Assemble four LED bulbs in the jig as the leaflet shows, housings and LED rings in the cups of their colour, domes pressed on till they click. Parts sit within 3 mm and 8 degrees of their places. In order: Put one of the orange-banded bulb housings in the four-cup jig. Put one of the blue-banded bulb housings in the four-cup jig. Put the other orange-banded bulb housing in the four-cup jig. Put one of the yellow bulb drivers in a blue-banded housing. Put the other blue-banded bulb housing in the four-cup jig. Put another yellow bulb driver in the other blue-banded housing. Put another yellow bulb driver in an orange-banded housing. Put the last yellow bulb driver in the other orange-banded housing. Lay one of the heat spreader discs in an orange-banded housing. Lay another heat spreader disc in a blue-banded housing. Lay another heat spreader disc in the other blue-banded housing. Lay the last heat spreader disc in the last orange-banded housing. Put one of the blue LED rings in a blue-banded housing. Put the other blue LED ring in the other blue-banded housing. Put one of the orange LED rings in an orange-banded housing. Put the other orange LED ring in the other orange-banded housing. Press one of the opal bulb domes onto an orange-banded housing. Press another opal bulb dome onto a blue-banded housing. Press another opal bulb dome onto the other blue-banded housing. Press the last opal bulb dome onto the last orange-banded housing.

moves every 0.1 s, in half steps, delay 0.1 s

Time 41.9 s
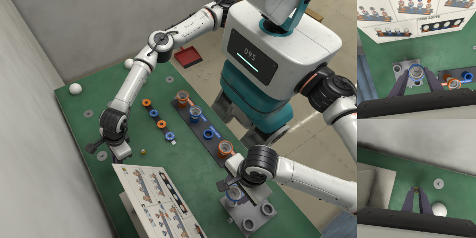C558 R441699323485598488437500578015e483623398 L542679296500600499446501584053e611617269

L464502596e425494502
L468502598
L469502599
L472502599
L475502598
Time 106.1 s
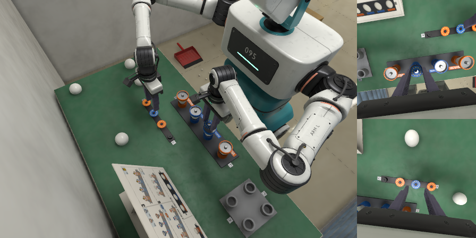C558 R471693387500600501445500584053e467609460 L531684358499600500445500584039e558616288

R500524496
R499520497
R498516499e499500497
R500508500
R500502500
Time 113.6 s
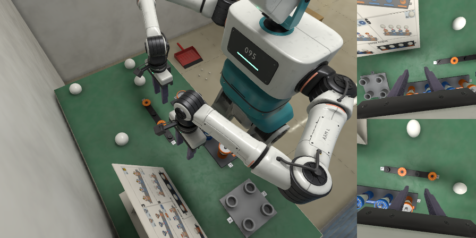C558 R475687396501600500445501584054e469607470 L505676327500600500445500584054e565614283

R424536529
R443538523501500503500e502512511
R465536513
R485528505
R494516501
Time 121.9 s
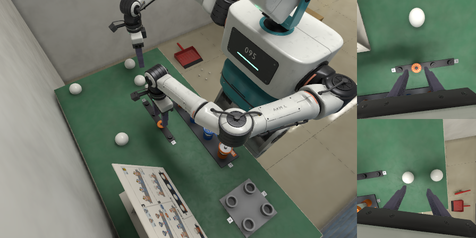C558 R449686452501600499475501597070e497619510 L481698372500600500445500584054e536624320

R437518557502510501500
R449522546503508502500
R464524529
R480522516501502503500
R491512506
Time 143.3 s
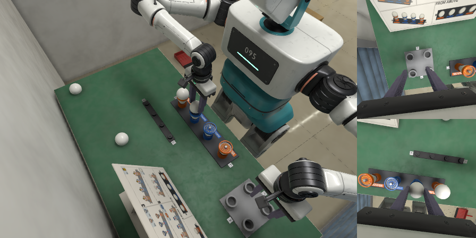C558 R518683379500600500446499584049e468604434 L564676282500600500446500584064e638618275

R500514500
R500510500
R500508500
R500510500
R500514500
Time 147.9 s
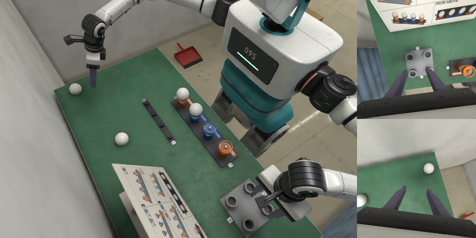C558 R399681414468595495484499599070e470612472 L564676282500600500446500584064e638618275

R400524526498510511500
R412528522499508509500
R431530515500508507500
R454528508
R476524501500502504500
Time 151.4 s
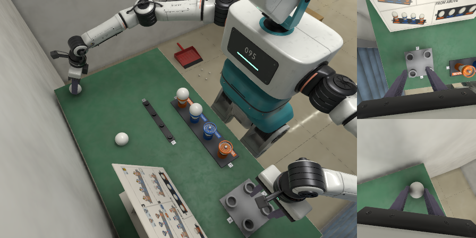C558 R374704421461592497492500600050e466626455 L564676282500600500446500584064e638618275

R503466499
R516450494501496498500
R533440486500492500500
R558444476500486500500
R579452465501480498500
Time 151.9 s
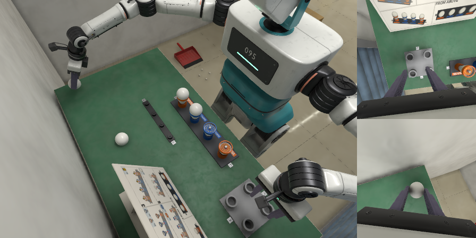C558 R381691417461592495486500599050e467618465 L564676282500600500446500584064e638618275

R591464459501478498500
R595474456499478497500
R596480457499476497500e516482539
R597482456499476497500
R597486456499476497500
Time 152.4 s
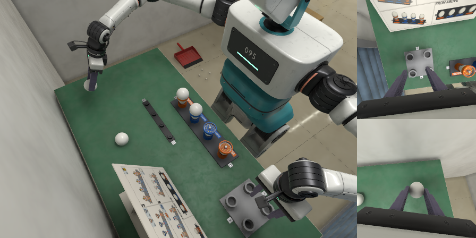C558 R407683406463592486465500594050e472613478 L564676282500600500446500584064e638618275

R597490456499476497500
R597492456499476497500
R600492455501476498500
R599494454501476498500
R599494454499476497500e497492491
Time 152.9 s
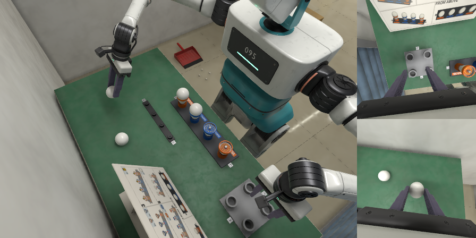C558 R434680394467592479445499583050e473612481 L564676282500600500446500584064e638618275

R599496454499476497500e494490487
R600498455500476500500e492490483
R599498454500476500500
R597496456499476497500
R599496454499476497500
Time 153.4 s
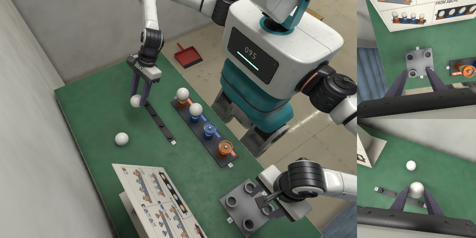C558 R462679382473592472427500569050e471610475 L564676282500600500446500584064e638618275

R600498455501476498500
R597498456501476498500e485484443
R597498456498476499500
R600498455498476499500
R600498455500476500500
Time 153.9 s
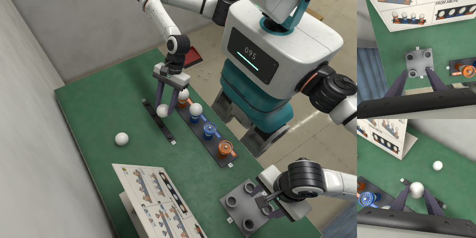C558 R490678369480592466414500550050e467607457 L564676282500600500446500584064e638618275

R597498456501476498500
R597498456499476497500
R600500455498476499500e512486403
R597500456498476499500
R584502462498478499500
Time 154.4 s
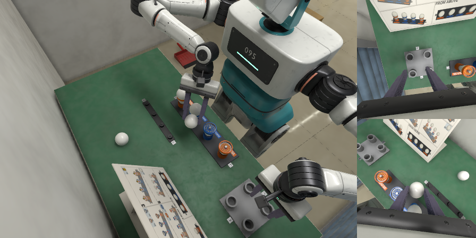C558 R517678357488592463404500530050e469603430 L564676282500600500446500584064e638618275

R571504467499482497500
R551504476501488498500
R533504486500492500500
R516502494
hold
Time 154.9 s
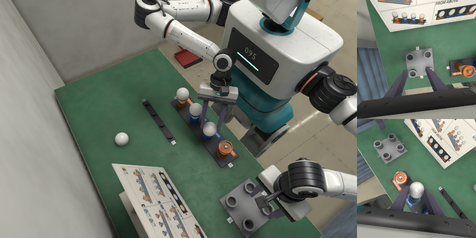C558 R530679351492592462402500519050e473604417 L564676282500600500446500584064e638618275

R500500500
hold
hold
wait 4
R504502519
R507506538
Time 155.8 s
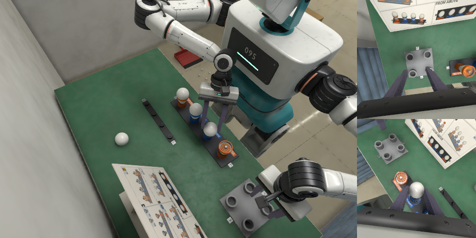C558 R531679353493592462402500519050e473604418 L564676282500600500446500584064e638618275

R505510537
R504514527
R503520514
R501522503
R502518501
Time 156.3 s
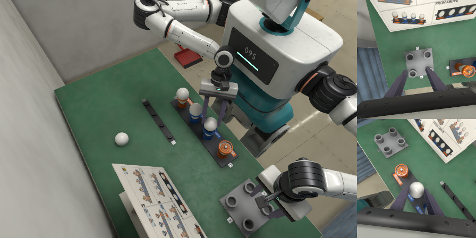C558 R531684359493592462402500519050e471606420 L564676282500600500446500584064e638618275

R500514500
R500510500
R500508500
R500510500
R499512497
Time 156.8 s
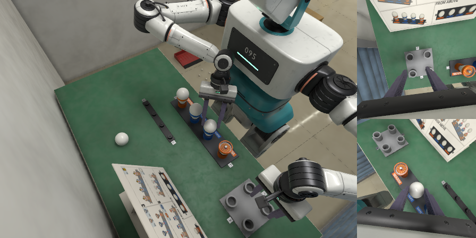C558 R531687359493592462402500519050e471609419 L564676282500600500446500584064e638618275

R499514497
R498520499
R499524502
R499524502
R498524503
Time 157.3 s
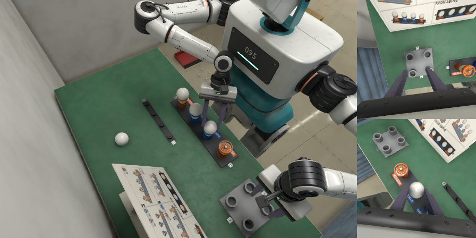C558 R532687358492591460402500519050e471609419 L564676282500600500446500584064e638618275

hold
hold
R498516503504500500500
R499508502502500501514
R500504500
R500500500500500500500
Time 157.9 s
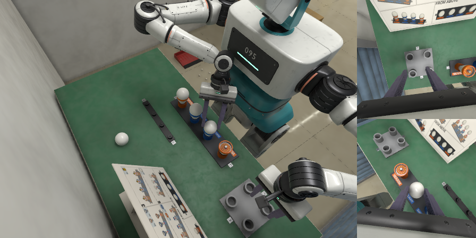C558 R532687358492591459402500519050e471609419 L564676282500600500446500584064e638618275

hold
hold
hold
hold
R498496499
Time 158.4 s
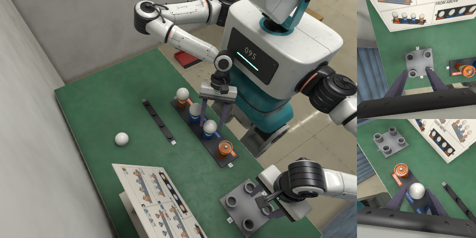C558 R532687358492591459402500519064e471609419 L564676282500600500446500584064e638618275

R498490499
R500472500
R497454501501500498506
R479448499503506499500
R454452497506512499500
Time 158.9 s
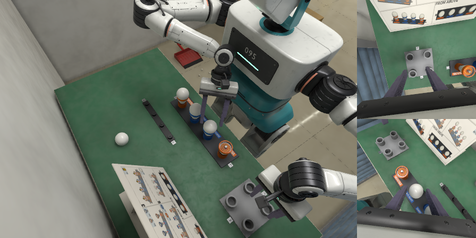C558 R529678358492591460402500521064e471603422 L564676282500600500446500584064e638618275

R427468496511518498500
R403484495512524496500
R396496495512526496500
R396504495513526494500
R396508495513526494500e495502526
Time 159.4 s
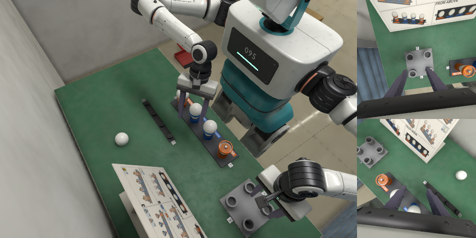C558 R504674357489596473409501541070e468603435 L564676282500600500446500584064e638618275

R396510495512526496500e496504517
R397512493512526496500e496514507
R399516494510526495500e497514501
R401518495509524494500
R401518495510524492500
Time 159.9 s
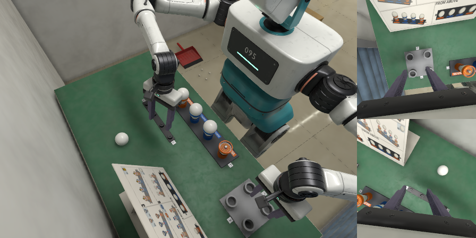C558 R476677355490599487422501562070e467606437 L564676282500600500446500584064e638618275

R401520495510524492500
R402524494509524494500
R402528494509524494500
R406532494509524494500
R422536495506520494500
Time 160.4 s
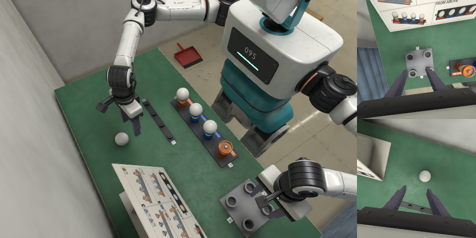C558 R449684354498600498438500579070e468612428 L564676282500600500446500584064e638618275

R438538496505516496500
R462536497501510498500
R483530496
R492516497501502503500
hold
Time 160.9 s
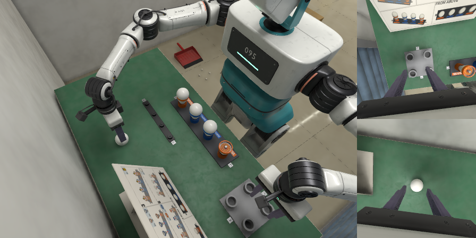C558 R439693353500600500445500584070e470618421 L564676282500600500446500584064e638618275

hold
hold
R500500500
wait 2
R500518500
R502536501498500499500
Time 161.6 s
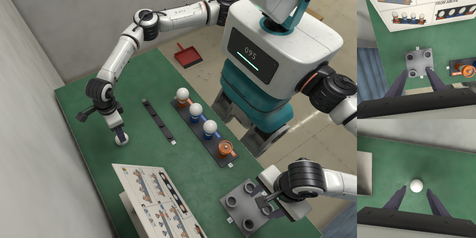C558 R439693353500600500445500584070e470618421 L564676282500600500446500584064e638618275

R500550500
R499552502
R500538500
R501518498
hold
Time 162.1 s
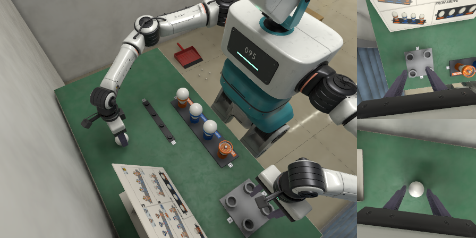C558 R439705353500600500445501584070e470624420 L564676282500600500446500584064e638618275

hold
R500500500500500500460
R500500500500500500460
R500502500500500500460
R500502500500500500460
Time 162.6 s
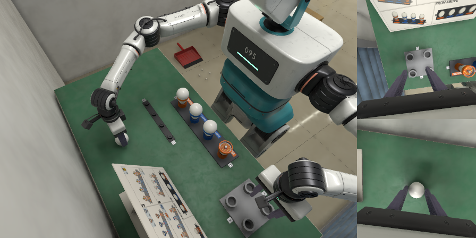C558 R439705353500600500445501584051e470624420 L564676282500600500446500584064e638618275

R500500500500500500490
R500500500500500500490
R500500500500500500490
R500500500500500500490
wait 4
R499498502
R501494503502500501500
R500480500
R503464499
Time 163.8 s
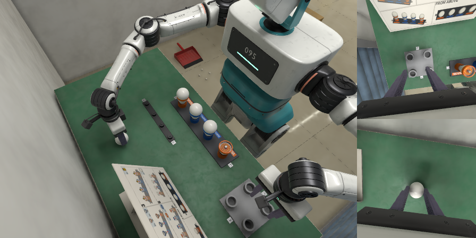C558 R439704353500600500445500584048e470623420 L564676282500600500446500584064e638618275

R511446498
R527438496
R550438489
R572444484e500458507
R586456484
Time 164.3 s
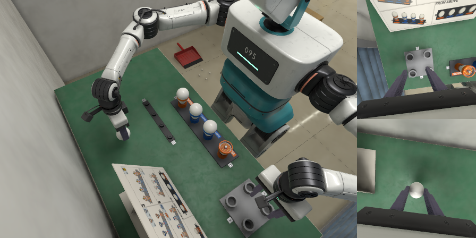C558 R448689351499600500445500584048e469613423 L564676282500600500446500584064e638618275

R595468482
R596476481
R598482480
R598486480
R598490480
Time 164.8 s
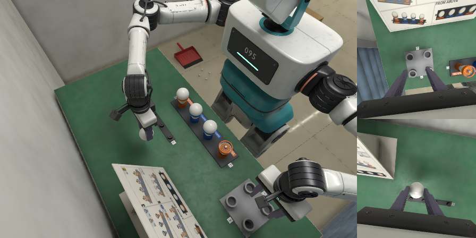C558 R474681346499600500445499584048e471608420 L564676282500600500446500584064e638618275

R600492478
R598494480
R598494480
R598494480
R598496480
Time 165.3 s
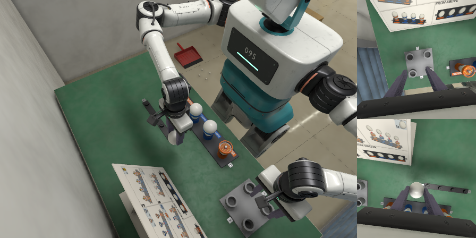C558 R502679341499600500445499584048e476606410 L564676282500600500446500584064e638618275

R598498480
R598498480
R597498479
R587500483
R571502486
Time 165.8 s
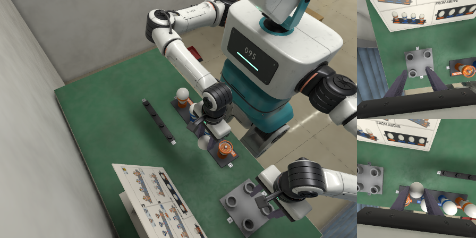C558 R529678336499600501445499584048e487604395 L564676282500600500446500584064e638618275

R550504489
R533506493e517496485
R517506496
hold
hold
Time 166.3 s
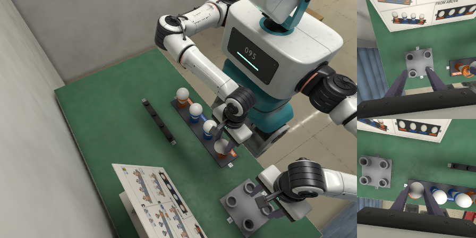C558 R539680334500600500445500584048e492604391 L564676282500600500446500584064e638618275

hold
hold
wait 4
R515502510
R529504518
R529508518
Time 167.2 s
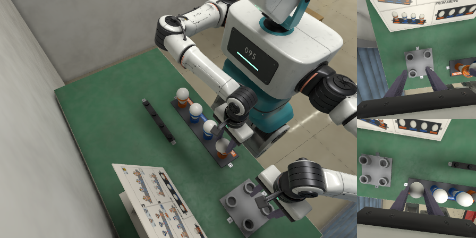C558 R542680336500600500445500584048e492604391 L564676282500600500446500584064e638618275

R520514513
R510518506
R503518502
R500516500
R500514500
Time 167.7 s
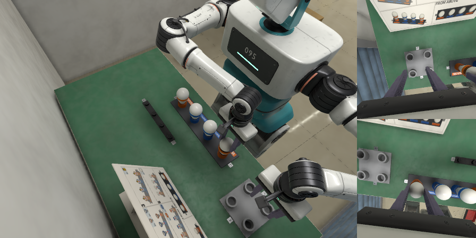C558 R545685337500600500445500584048e493606390 L564676282500600500446500584064e638618275

R500510500
R500508500
R500510500
R500512500
R499518502
